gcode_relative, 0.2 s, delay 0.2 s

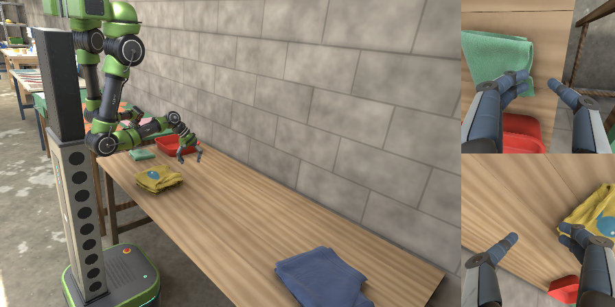R 380 -241 204, 13 0 -99, -76 64 -10, 65, tips 0 -42 146, 12 40 147, -12 41 147. L 381 430 61, -1 -13 -99, 6 99 -13, 30, tips 0 24 145, 12 -23 147, -12 -23 146. Base. Camera -397 -1404 850, 62 68 -39, 76 -65 7

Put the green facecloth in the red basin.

T1 G91 G1 X0.0 Y0.0 Z0.0 A0.0 B0.0 C0.0 S66.1
T2 G91 G1 X-0.2 Y-1.7 Z7.3 A0.0 B0.0 C0.0 S30.2
